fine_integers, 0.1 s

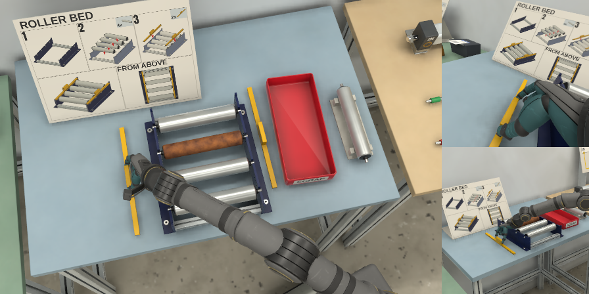R 656 337 28, 14 46 -87, 96 -29 0, 37, tips 12 5 105, 12 71 105, 5 38 53. Camera 167 343 1284, 33 -19 -93, -48 -88 1
65593,33675,2844,-22311,-16621,-5768,3670,1249,510,10487,1202,7125,10523,516,3754,5329

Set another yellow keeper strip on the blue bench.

65537,33687,2870,-22315,-16615,-5762,2385,1205,451,10486,1210,7131,10524,517,3712,5354
